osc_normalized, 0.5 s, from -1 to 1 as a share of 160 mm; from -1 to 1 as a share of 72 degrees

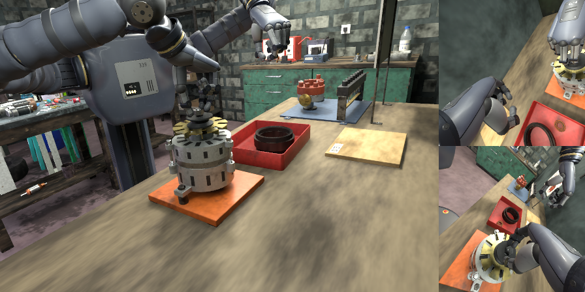R 515 -37 208, 0 0 -100, -20 98 0, 27, tips 15 26 125, 24 68 125, 7 68 125, -10 40 66, -21 39 59. L 513 184 274, 1 0 -100, -97 25 -1, 7, tips 18 -32 107, 18 -63 108, 6 -43 74, -10 -40 66, -21 -39 60. Camera 1002 -344 345, -75 55 -37, 62 78 -9

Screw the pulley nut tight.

[-0.005, 0.000, -0.002, 0.002, 0.002, 0.389, 0.44, 0.000, 0.000, 0.000, 0.000, 0.000, 0.000, 0.000, 0.000, 0.000, 0.000, 0.000, 0.000, 0.000, 0.000, 0.000, 0.000, 0.000, 0.000, 0.000, 0.000, 0.000, 0.87, 0.000, 0.000, 0.000, 0.000, 0.000, 0.000, 0.000, 0.000, 0.000, 0.000, 0.000, 0.000, 0.000, 0.000, 0.000]
